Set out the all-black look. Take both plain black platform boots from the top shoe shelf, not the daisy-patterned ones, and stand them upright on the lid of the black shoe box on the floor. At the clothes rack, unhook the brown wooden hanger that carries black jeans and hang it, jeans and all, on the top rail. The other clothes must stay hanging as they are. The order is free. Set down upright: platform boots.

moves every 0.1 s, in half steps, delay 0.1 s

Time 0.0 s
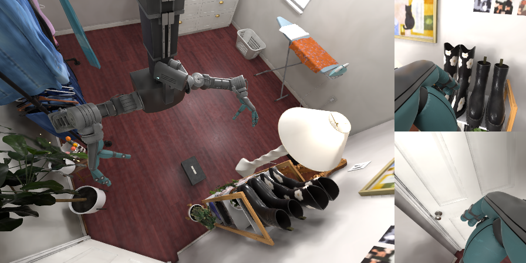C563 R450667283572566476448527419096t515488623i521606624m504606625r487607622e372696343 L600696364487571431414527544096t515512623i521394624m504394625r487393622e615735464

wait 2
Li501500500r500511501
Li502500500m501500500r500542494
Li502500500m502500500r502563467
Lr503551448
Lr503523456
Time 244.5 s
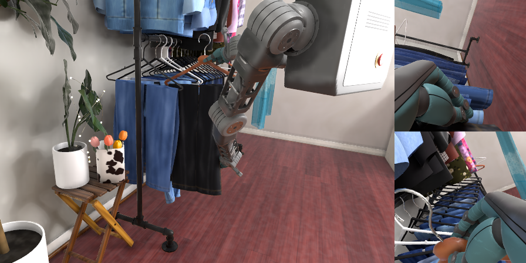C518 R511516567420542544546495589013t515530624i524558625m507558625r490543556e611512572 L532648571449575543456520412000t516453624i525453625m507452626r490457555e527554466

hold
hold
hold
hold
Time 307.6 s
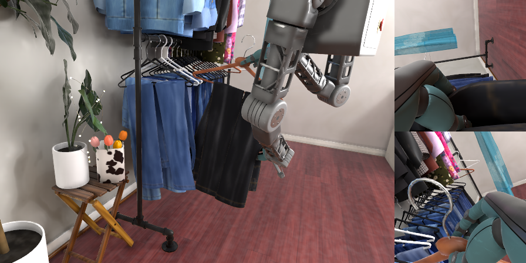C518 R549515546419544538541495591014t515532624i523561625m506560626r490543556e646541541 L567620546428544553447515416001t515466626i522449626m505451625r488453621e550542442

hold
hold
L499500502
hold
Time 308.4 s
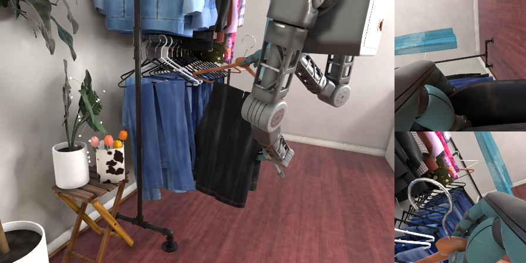C518 R550515546419544538541495591014t515532624i523561625m506560626r490543556e647541542 L567620546428544553447515416001t515466626i522449626m505451625r488453621e550542442

hold
hold
hold
hold
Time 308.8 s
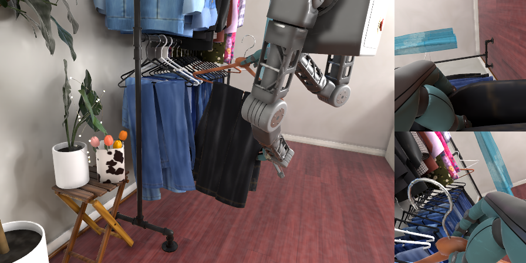C518 R550515546419544538541495591014t515532624i523561625m506560626r490543556e647541542 L567620546428544553447515416001t515466626i522449626m505451625r488453621e550542442

hold
hold
hold
hold
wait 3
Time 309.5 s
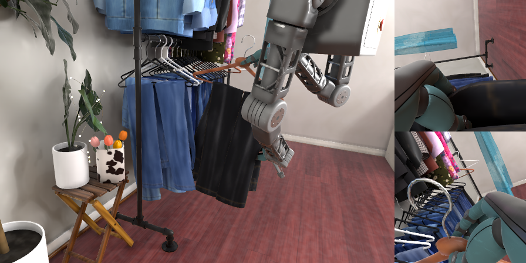C518 R550515546419544538541495591014t515532624i523561625m506560626r490543556e647541542 L567620546428544553447515416001t515466626i522449626m505451625r488453621e550542442

hold
hold
Rt503529488m500485491
hold
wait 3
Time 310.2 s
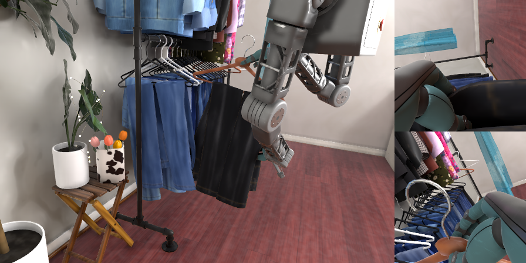C518 R550515546419544538541495591014t515532624i523561625m508560625r490543556e647541542 L567620546428544553447515416001t515466626i522449626m505451625r488453621e550542442

hold
hold
hold
hold
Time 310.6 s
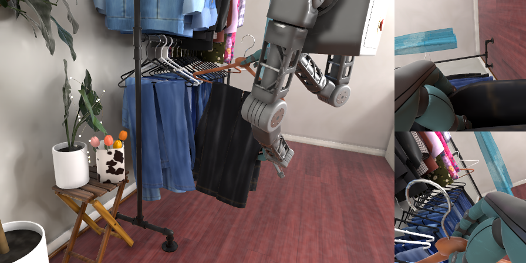C518 R550515546419544538541495591014t515532624i523561625m508560625r490543556e647541541 L567620546428544553447515416001t515466626i522449626m505451625r488453621e550542442

hold
hold
hold
hold
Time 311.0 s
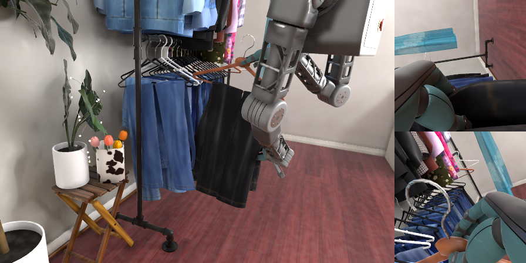C518 R550515546419544538541495591014t515532624i523561625m508560625r490543556e647541541 L567620546428544553447515416001t515466626i522449626m505451625r488453621e550542442

hold
Rt504529488i499488496m497484491
hold
hold
hold
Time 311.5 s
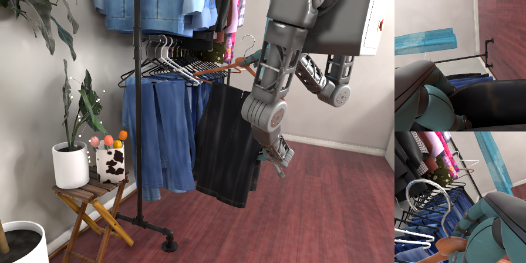C518 R550515546419544538541495591014t515532624i524561625m505560625r490543556e647541541 L567620546428544553447515416001t515466626i522449626m505451625r488453621e550542442

hold
hold
hold
hold
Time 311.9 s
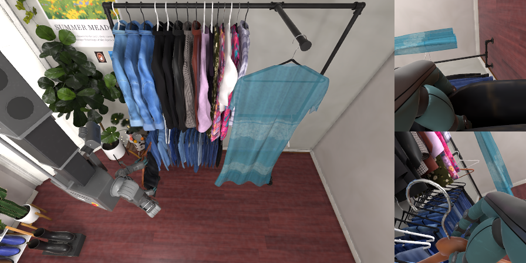C550 R382831453508544589600495493014t514532624i524561625m504560625r490543556e411858361 L388936437525544586403515521001t515466626i522449626m505451625r488453621e285859418

hold
hold
hold
hold
